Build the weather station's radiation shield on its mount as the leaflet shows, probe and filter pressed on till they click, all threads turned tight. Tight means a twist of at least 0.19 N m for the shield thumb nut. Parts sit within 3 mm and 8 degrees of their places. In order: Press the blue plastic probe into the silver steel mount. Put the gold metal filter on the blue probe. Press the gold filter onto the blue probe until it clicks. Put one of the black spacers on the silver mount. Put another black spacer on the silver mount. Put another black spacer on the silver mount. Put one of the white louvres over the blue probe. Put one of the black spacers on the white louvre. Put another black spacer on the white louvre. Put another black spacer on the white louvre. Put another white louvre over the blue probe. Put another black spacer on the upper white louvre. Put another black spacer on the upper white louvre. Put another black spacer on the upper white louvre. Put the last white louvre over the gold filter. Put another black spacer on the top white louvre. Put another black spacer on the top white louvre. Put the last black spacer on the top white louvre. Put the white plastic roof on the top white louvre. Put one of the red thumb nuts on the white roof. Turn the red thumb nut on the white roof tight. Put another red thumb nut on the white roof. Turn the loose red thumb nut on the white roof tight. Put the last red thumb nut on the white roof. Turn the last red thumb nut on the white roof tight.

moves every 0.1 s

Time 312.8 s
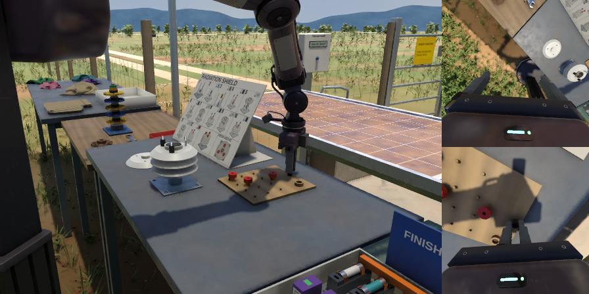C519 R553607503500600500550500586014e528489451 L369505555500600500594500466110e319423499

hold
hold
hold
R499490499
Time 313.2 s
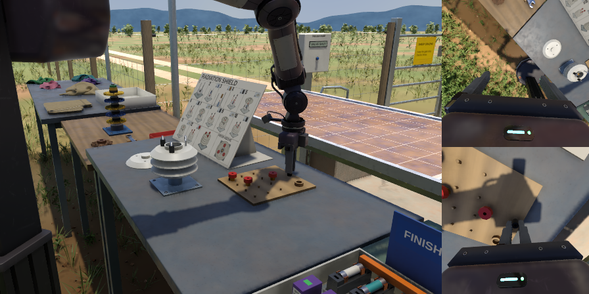C519 R553607503500600500550500586014e528489450 L369505555500600500594500466110e319423499

R497480499
R488469498e509478490
R476464496e510473485
R462465495
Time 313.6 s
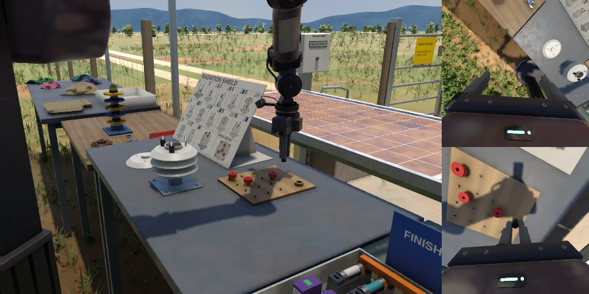C519 R546594503500600500550499586014e532480444 L369505555500600500594500466110e319424499

R451470494
R447474494
R446476494
R445476494
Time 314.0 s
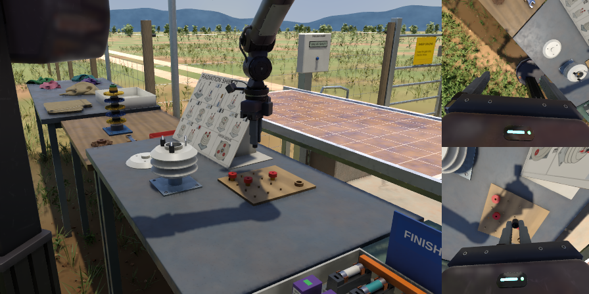C519 R522582500501600500550499586014e535474438 L369505555500600500594500466110e319424499

R445475494e499492505
R446476494e497492511
R445478494e495493515 Le502499503
R444481493e493495519
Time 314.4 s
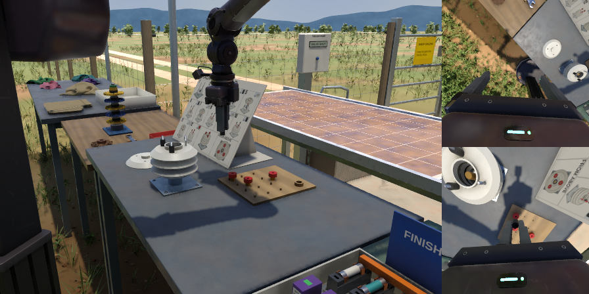C519 R498572498500600500550500586014e534471441 L369505555500600500594500466110e319423499

R444483494e490498525
R447490494e488501528
R453497494e486503530
R469506496e489505523
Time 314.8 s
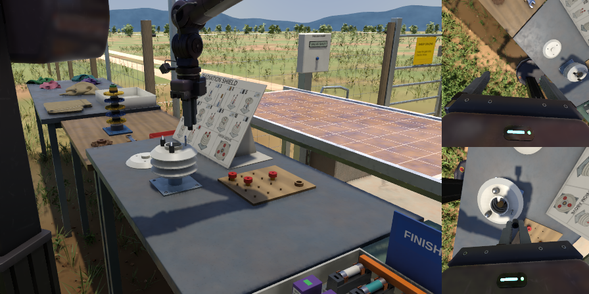C519 R476569496501600500550500587014e529471452 L368505556500600500594500466110e319424499

R485511497e493505513
R496509498
R500502499
hold
